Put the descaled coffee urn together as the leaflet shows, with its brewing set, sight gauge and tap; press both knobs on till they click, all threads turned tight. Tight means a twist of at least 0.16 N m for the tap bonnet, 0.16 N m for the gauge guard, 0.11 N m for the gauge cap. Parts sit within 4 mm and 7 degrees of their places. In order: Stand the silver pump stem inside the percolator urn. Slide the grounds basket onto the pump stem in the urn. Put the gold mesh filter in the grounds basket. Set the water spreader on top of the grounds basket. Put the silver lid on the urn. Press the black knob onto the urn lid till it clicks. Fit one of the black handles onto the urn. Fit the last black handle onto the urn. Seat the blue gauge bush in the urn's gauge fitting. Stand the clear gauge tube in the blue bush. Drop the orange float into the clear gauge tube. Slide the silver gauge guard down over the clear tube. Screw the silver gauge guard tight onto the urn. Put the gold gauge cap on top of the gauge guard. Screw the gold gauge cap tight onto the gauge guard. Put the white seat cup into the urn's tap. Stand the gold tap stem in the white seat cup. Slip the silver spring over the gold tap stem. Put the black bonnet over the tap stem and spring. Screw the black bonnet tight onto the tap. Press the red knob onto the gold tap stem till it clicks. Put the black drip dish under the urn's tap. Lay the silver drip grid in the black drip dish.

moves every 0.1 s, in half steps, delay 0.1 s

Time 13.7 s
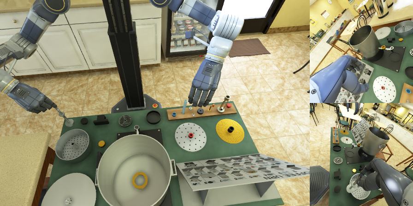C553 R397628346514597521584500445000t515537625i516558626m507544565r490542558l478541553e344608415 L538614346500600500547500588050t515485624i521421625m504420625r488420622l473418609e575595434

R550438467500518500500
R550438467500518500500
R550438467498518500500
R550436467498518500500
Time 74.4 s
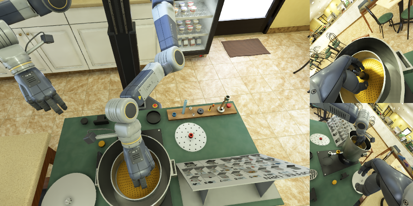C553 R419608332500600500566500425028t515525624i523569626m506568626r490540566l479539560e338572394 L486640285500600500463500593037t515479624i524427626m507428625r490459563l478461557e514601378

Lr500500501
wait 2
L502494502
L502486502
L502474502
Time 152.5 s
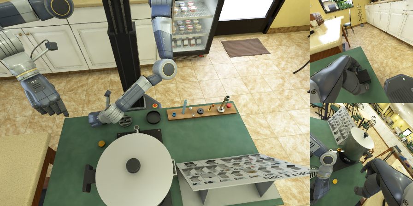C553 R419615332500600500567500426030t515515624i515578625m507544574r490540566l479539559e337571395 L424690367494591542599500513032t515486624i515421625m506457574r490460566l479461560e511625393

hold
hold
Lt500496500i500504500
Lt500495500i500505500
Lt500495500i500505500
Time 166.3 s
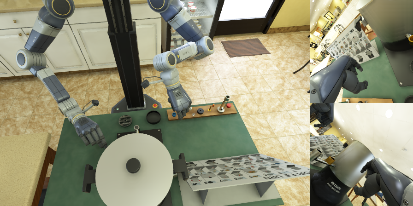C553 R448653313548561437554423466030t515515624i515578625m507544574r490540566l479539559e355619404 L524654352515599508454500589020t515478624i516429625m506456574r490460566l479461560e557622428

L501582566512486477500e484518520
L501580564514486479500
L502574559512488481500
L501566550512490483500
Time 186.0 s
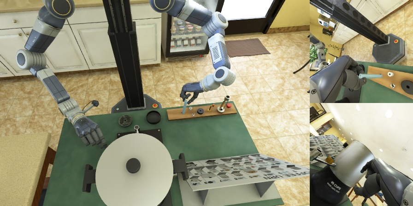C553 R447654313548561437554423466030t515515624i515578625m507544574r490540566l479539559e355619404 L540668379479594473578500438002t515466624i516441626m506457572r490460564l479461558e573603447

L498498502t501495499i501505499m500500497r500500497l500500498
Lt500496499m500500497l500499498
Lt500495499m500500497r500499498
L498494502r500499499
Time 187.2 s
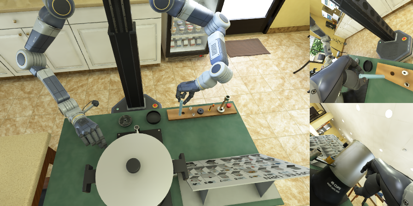C553 R447654313548561437554423466030t515515624i515578625m507544574r490540566l479539559e355619404 L530657369484594471587500451003t515466624i516440626m506456567r490459560l479460555e574602441

L430454440498472500500e499496452
L430454438498472502500e496496445
L430454438498470502500t501494498m500500501e494492441
L428454438500470500500t501493498i501506498m500499500r500500499e493486435
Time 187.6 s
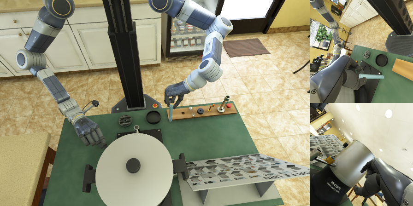C553 R447654313548561437554423466030t515515624i515578625m507544574r490540566l479539559e355619404 L515647356490594468596500470003t515466624i516440626m506456567r490459560l479460555e574600429

L428454438498470500500i501507498m500500499l500499499e489482428
L428454438498470500500t501492498i501508497m500500498r500499498e488476426
L430454438498472500500m500500498l500499498e482474424
L434454439498472502500e476470423
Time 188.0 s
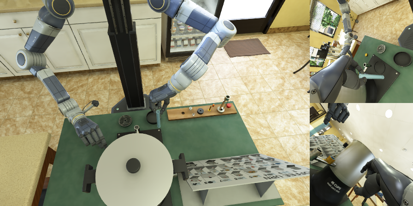C553 R447654313548561437554423466030t515515624i515578625m507544574r490540566l479539559e355619404 L499637341498594466600499492002t515466624i516441626m507456566r490458559l478459554e571595412

L436458443498472502500r500500499e474466427
L441464449498476500500
L451470455498480500500
L463480466498484500500
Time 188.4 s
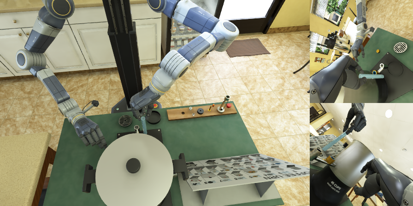C553 R447654313548561437554423466030t515515624i515578625m507544574r490540566l479539559e355619404 L486629329505594466599499511002t515465624i516441625m507456565r490458558l478459552e564588398

L474490475498488500500t501493498i501506498m500500499
L483498486498492500500t501494499i500505499
L490504495t501495499i500504499m500500501r500500501l500501501
L496506500500498500500m500500502l501501502
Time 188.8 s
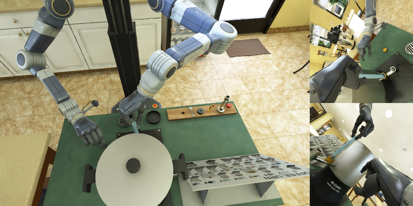C553 R447654313548561437554423466030t515515624i515578625m507544574r490540566l479539559e355619404 L481627324507594466598499520002t515465625i516440626m507456565r490458558l478459552e561587393

L500504502r500500502
L500502502m500500502
hold
hold
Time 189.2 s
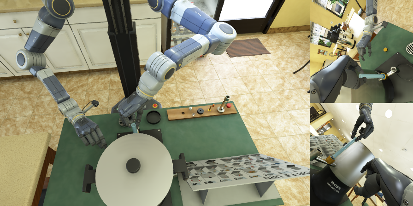C553 R447654313548561437554423466030t515515624i515578625m507544574r490540566l479539559e355619404 L481628323508594467598499520002t516465625i516440626m507456567r490458560l479460554e561587393

hold
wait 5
L508500505497500508500
L515502506497500514500
L519502506496500516500t499496499i501506499
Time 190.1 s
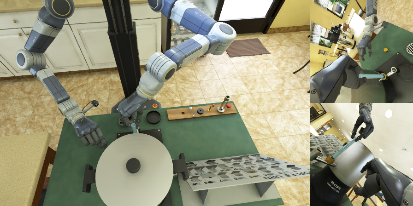C553 R447654313548561437554423466030t515515624i515578625m507544574r490540566l479539559e355619404 L481628324505594466598502520002t516465625i516440626m507456568r490458560l479460554e562588395

L519504508496500518500
L519504508496500520500e512534539
L519504506494500517500
L517504506494500515500
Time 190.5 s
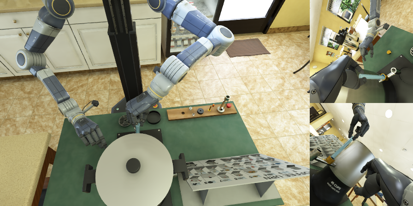C553 R447653313548561437554423466030t515515624i515578625m507544574r490540566l479539559e355619404 L485629325491592463597517520003t515466625i516440626m507456568r490458560l479460554e565598405

L513504507497500514500
L508504505
L504504502500500502500t501495498
L500504502
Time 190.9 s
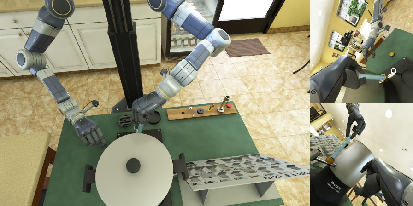C553 R447654313548561437554423466030t515515624i515578625m507544574r490540566l479539559e355619404 L487630325484591461595525519003t515466625i516441626m507456568r490458560l479460554e565602409

L500504502
L502504502
L506502503
L506500503t500497500i500503499
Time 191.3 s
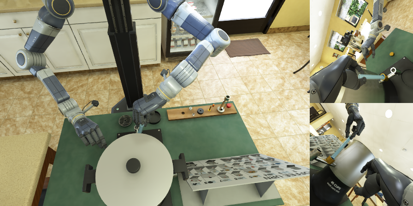C553 R447654313548561437554423466030t515515624i515578625m507544574r490540566l479539559e355619404 L488631325484591461595525519000t515462623i516445625m507456568r490458560l479460554e565603410

L506498503t500498500
L504500504t499500502i500502501m500501507r500502506l500501505
Lt500499501
L494498501501500494500t500498501i501503500
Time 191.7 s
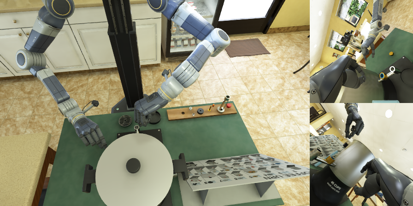C553 R447654313548561437554423466030t515515624i515578625m507544574r490540566l479539559e355619404 L489631326484591461595525519000t515461624i516446626m507457572r491460563l479461557e566603411

L484496498501500486500t500498499i500504499
L482496498501500486500t500493498i501508498m500500498r500499499l500500499
Lt500492497i501509497m500500497r500500497l500500497
Lt501495499i501505499m500500497
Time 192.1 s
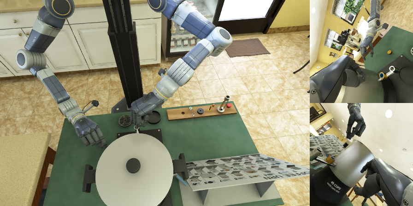C553 R447654313548561437554423466030t515515624i515578625m507544574r490540566l479539559e355619404 L487631325491592462596518520000t515460624i517448626m507457574r490460566l479461559e565599406

Lt501495499m500500497r500500497l501500497
Li501502499l500499499
L500500502
L504504502500498500500t500502499i499497500m500500501r499500501l500500502
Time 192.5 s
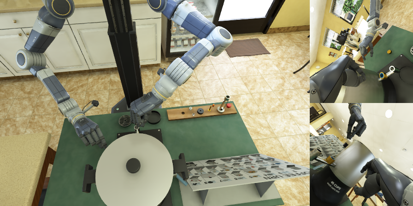C553 R447654313548561437554423466030t515515624i515578625m507544574r490540566l479539559e355619404 L487631325491592462597517519000t515459625i517448626m507457570r491460562l479460556e565599406

L510510503500496502500t500511500i498489501m500500503r499500503l501501503
L517516506500492504500t500514500i498485500m499500504r500499503
L527524507499486506500r500500502l500500502
L541536510497482508500r500500502
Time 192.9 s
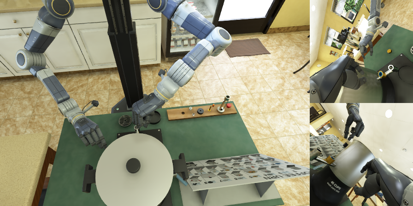C553 R447654313548561437554423466030t515515624i515578625m507544574r490540566l479539559e355619404 L490634326491592461595519524008t515470624i515436626m506457573r490459565l479461558e566602411

L553550512497476510500l500500501
L561560511497472512500e496550578
L564568507495470513500e486552579
L562578501493468513500e472556573
